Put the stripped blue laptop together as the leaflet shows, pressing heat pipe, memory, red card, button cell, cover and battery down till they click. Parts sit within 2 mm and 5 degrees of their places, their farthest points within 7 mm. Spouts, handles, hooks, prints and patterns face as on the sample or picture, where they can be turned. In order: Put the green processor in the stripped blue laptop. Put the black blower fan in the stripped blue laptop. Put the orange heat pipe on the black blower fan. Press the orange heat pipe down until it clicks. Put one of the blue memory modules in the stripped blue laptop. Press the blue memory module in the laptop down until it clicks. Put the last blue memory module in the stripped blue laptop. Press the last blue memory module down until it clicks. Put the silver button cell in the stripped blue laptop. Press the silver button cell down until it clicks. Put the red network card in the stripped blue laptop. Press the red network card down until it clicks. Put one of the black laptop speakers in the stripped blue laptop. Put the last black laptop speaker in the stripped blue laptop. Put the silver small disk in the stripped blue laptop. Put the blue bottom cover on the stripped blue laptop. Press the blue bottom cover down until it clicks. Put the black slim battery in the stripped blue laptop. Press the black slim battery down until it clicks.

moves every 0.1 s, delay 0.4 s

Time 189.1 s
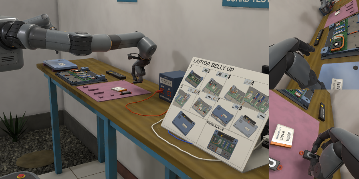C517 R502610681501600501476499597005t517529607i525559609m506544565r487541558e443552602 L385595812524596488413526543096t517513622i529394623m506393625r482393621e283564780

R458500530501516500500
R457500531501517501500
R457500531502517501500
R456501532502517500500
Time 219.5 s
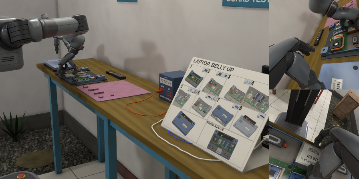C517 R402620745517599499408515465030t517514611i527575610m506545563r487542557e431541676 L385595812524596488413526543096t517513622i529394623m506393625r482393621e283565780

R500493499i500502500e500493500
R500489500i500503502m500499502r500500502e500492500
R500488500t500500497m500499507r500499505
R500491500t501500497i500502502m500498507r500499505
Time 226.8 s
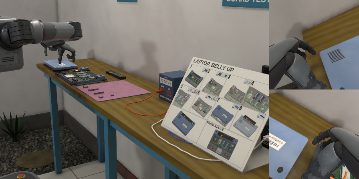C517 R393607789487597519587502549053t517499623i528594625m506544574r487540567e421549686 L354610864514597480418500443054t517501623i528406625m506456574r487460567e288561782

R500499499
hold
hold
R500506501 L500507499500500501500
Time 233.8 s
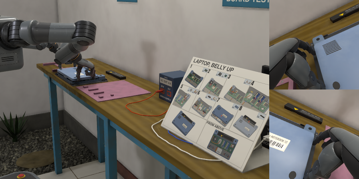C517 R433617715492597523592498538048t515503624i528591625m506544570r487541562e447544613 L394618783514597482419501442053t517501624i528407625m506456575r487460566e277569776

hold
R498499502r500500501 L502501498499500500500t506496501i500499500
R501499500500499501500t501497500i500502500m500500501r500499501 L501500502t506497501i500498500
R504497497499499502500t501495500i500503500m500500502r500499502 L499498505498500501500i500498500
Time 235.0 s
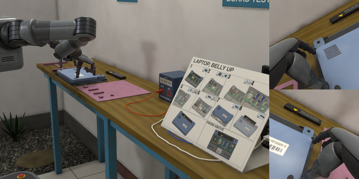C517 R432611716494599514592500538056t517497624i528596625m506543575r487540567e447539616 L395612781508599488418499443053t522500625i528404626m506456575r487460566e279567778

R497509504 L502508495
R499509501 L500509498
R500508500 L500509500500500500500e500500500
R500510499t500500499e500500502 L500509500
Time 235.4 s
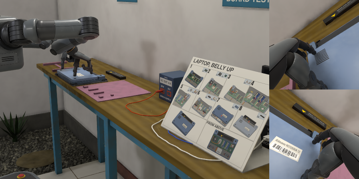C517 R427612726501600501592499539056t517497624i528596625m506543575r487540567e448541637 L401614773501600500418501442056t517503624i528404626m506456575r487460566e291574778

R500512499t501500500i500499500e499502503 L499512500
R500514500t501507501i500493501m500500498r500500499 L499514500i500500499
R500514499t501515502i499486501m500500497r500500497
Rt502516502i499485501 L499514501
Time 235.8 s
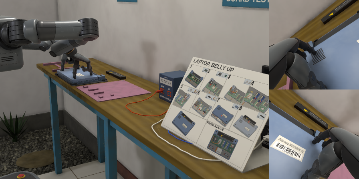C517 R427614726501600502592498539057t516496624i528596625m506543575r487540567e448542638 L401615772501600500418501443057t516504623i528404626m506456575r487460566e291574778

Ri499486501m500500497r500500497
Rt502513502i499490501m500500497r500500497 Lt502499501
R501513499m500500497r500500497 L499512501i500500501
R501509499t502517501i499487500m500500497r500500497 L499504501t503499501
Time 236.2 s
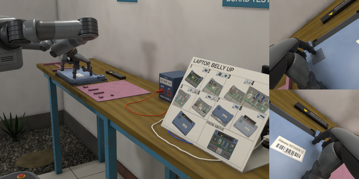C517 R427614726501600503592498539056t515495623i528593625m506544572r487540564e448542638 L401616772500600500418500443058t515504623i528404625m506456575r487460566e292574779

R502503499m500500497r500500497 L499494501t503499500
R503493500t502517501i499487500m500500497 L499479504502502498500t502500500i500502500
R506484503t501515500i499489499m500500497r500501497 L498466507502505498500t499493501i499509501m500500498r500500499
R514482510t501510499i500493498m500500497 L494468512502510498500t499484502i499518501m500500497r500500497
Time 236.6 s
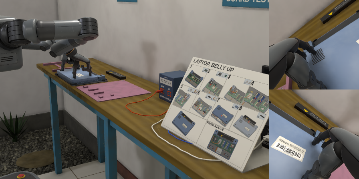C517 R427614726501600502592498539053t515497624i528590626m506544569r487540561e448542638 L401616772500600499418500443057t516503624i528403625m506456575r487460566e292574779

R521487517500501500500i500495498m500501498 L490477519502515497500t499502499i500498499m500501500r500500501
R526493522t500489496i501510493m500500510r500499509e498494508 L489487523501517497500i501492499m500500501r500500501
R529497524499501500500t500492490i501506487e498496511 L490492523501518497500m500500502
R531499525t500497484i501503486e498500512 L490494523501518496500
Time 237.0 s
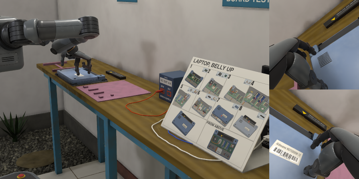C517 R430609728501600501592498539026t517516624i526574625m506544565r487541558e448539638 L400604775502600502414503449047t517497625i527412626m506456573r487460565e288567780

R531500525t500504490i500502498e498502512 L490495522501517496500
R531500524501501500500t500504499i500498500m500500499r500500499e497504514 L490497522500517496500
R520500516t500500497i500499497m500501500r500500501e498503509 L493498515500511497500
R506501506t500499500i500499498m500500499r500501500e499502504 L498500506500504499500
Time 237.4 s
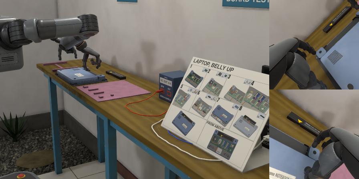C517 R441607737501600500593499537033t517511618i527579615m506543574r487540565e447538641 L396600784507600502405508471056t517503623i528404625m506456575r487460566e279559779

Rt500504498i500497499m500500498r500500498
Rt500499499i500502500m500500501r500500501
Rt500502499i500497498m500499500r500499500
Rt500498498i500501498m500500502r500500502
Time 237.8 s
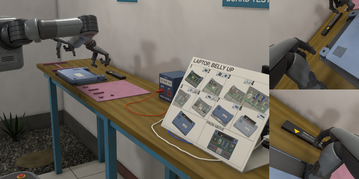C517 R451607745500600500593500537029t518515610i527577610m506544574r487540567e446539647 L393599792513599500401513490057t517503623i528404625m506456575r487460566e274552778

R501500501t500501500i500499500m500501500r500501500 L499500502500501500500
R505500504t500500498i500501499m500500501r500500501 L496499507500506499500
R510500508t500500499 L494498513500510498500
R518502514500501500500 L492497518500513497500
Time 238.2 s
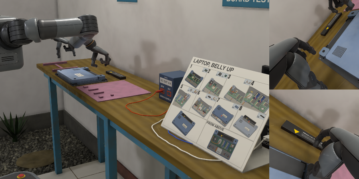C517 R451607745501600501593499537027t517516609i527576610m506543574r487540566e446539647 L393599792513599500401513490057t517503623i528404625m506456575r487460566e274552778

R524503519 L490497521500515496500
R527505521499501500500 L490497522500517496500
R526508521r500500499e493507520 L490497522500517496500
R523512518500501500500e493506519 L490496522499516496500
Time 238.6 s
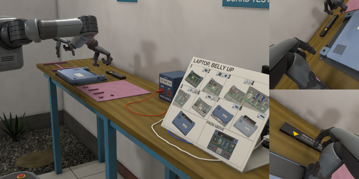C517 R456607748501600501593499536027t518516608i527576609m506543575r487540567e445540649 L391598797515599499401515504057t517503623i528404625m506456575r487460566e273550778

R518515513 L490496521499516497500
R510515507 L492497518499515497500
R503513502 L494497514499512497500
R501508500 L496498508
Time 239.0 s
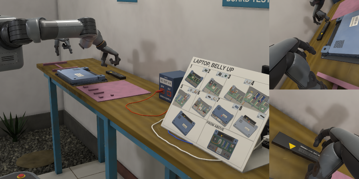C517 R466610756500600500594500535028t518516608i527577609m506543575r487540567e443542656 L387597806521598494405521525057t517503623i528404625m506456575r487460566e275553778

hold
hold
hold
R502504501
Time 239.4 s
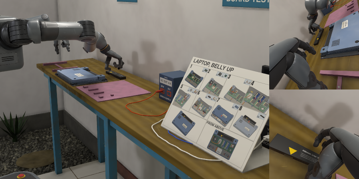C517 R470616759500600500594500534028t518516608i527577609m506543575r487540566e441546660 L384595813524596488413527542057t517503623i528404625m506456575r487460566e281559780

R504509502500499500500
R503512502
R502511501
R501510500
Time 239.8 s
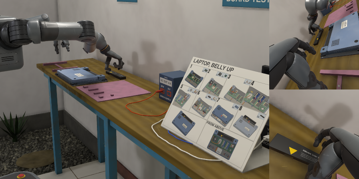C517 R470616759500600500594500535028t518516608i527577609m506543575r487540566e441547660 L384595813523597488413526542057t517503623i528404625m506456575r487460566e282560780

R501508500
hold
R500501500
hold
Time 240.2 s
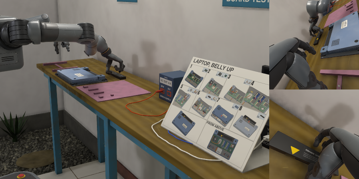C517 R472621760500600500594500535028t518516608i527577609m506543575r487540566e440549662 L384596813523597488413526542057t517503623i528404625m506456575r487460566e282560780

hold
R500500500t500505499i500495500
hold
Rt500505500
Rt500503500i500495500
Rt500499500i500500501
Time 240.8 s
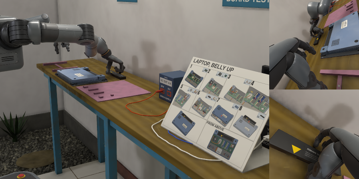C517 R472623760500600500594500535027t518517608i527576609m506543575r487540566e440551662 L384595813523597488413526542057t517503623i528404625m506456575r487460566e282560780

Rt500501500i500496499m500500498
Rt500506498i499493497m500500497r500500497
Rt501510497i499490495
Rm500500497r500500497
Rt501511498i499490497m500500497r500500497
Ri499489497m500500497r500500497
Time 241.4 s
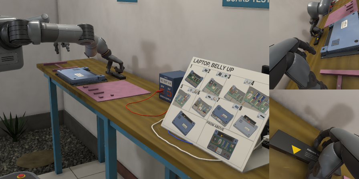C517 R472622760500600500594500535021t517520607i526571609m506543575r487540566e440551662 L384595813523597488413526542057t517503623i528404625m506456575r487460566e282560780

Rt501511497i499489496m500500497r500500497
Rt502512496i499488495m500500497r500500497
R500497500
R500491500m500500497r500501498
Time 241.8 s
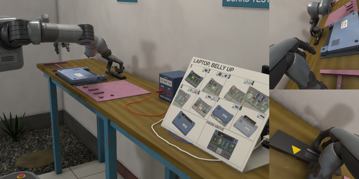C517 R472622760500600500594500535019t517521607i526570608m506544571r487540563e440551662 L384595813523597488413526542057t517503623i528404625m506456575r487460566e282560780

R499483500
R496477500500500501500
R490474500m500501498r500501499e502483497
R482476500499500502500
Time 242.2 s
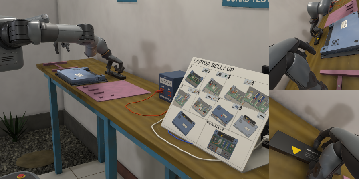C517 R472622760500600500594500535019t517521608i526570609m506544568r487540559e440550662 L384596813523597488413526542057t517503623i528404625m506456575r487460566e282560780

R473480500498501503500
R465486500498502503500m500501499r500501499
R459493500498501504500
R456498501498501505500
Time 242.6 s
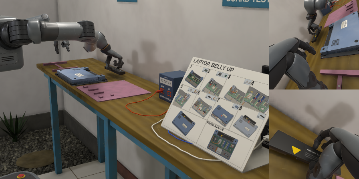C517 R470613760499600500594501535019t517522608i526570609m506544565r487541558e441545661 L384596813523597488413526542057t517503623i528404625m506456575r487460566e282560780

R457502500498502504500e495498509
R460505500498501504500e495499509
R471509500498501503500
R483514500
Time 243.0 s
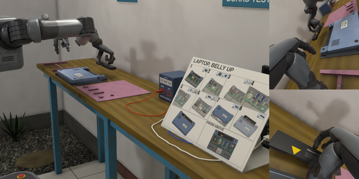C517 R452607760494600497594507534020t517522608i526570609m506545564r486542557e440542662 L384596813523597488413526542057t517503623i528404625m506456575r487460566e282560780

R493512500
R498505500500500501500
hold
hold
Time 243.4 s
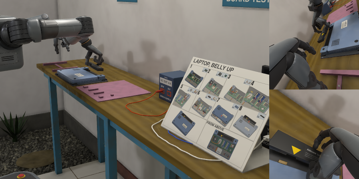C517 R437611761489599495594512531020t517522608i526570609m506545564r486543557e438543666 L384595813523597488413526542057t517503623i528404625m506456575r487460566e282559780

hold
R500503500499499499500
R500506501499498498500
R500508500
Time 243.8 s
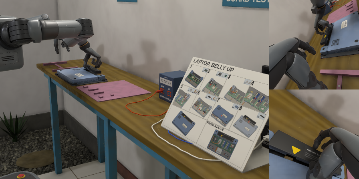C517 R436613761488599495594513531020t517522608i526570609m506545564r486543557e438544666 L384596813523597488413526542057t517503623i528404625m506456575r487460566e282559780

R501508500
R500507500
R500506500
R500504500
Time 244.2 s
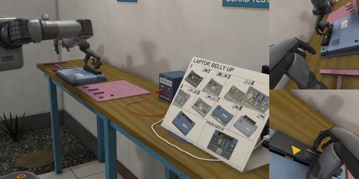C517 R436615761490599494594512533020t517522608i526570609m506545564r486543557e438545667 L384596813523597488413526542057t517503623i528404625m506456575r487460566e282559780

hold
L501500500500501500500
hold
hold
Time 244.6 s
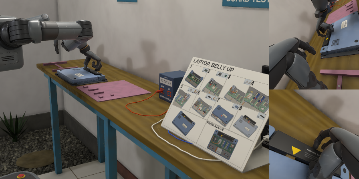C517 R436618761490599494594512533020t517521608i526570609m506545564r486543557e437546667 L384595813523597488413526542057t517503623i528404625m506456575r487460566e282559780

R500500500499500500500t502510497i499491497
Rt501503499i500497499
Rt500499500i500501500
Rt500498500
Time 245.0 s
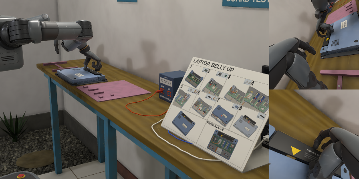C517 R436618761490599494594512533020t517521608i526569609m506545564r486543557e437547667 L384595813523597488414526543057t517503623i528404625m506456575r487460566e282560780

Rt500498500i500503500
Rt500497500i500503500
Rt500498499i500503500m500499505r500499504
Ri500502500m500500506r500499505
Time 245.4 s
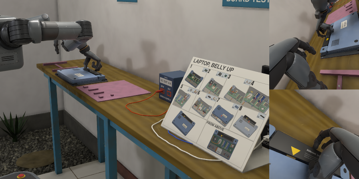C517 R436618761490599493594512533021t517520609i526570609m506545564r486543557e437547668 L384596813523597488414526543057t517503623i528404625m506456575r487460566e282560780

Rm500500506r500499505
R500500499t501501500m500500506r500499505
Rm500499505r500499505
Rm500499504r500499504
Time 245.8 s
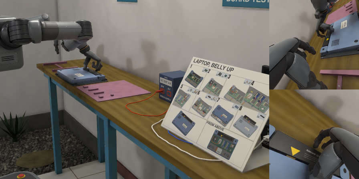C517 R436618761490599493594512533025t517518608i526573609m506545567r487542560e437547668 L384596813523597488414526543057t517503623i528404625m506456575r487460566e282560780

hold
R500499500t500497500i500503500m500500501r500500501
R500492500t500492506i501509506
R500485500t500487512i501514514
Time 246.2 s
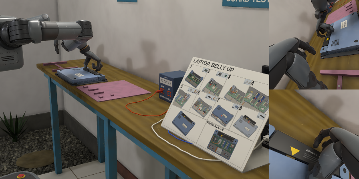C517 R436618761490599493594512533024t517518608i526574609m506544573r487540565e437547667 L384596813523597488414526543057t517503623i528404625m506456575r487460566e282560780

R501480501501500499500t500488514i501513515e502488499
R504479502502500496500e502488498
R511485505505499492500e502492497
R516493508508498488500e501496498
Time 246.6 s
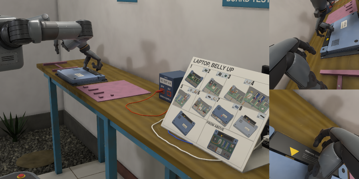C517 R436616761490599493594512533031t517514611i527579612m506544574r487540566e437546667 L384596813523597488414526543057t517503623i528404625m506456575r487460566e282560780

R517499509508499486500 Le499499500
R516503508508499487500t500499501
R510506505505499492500
R503511501
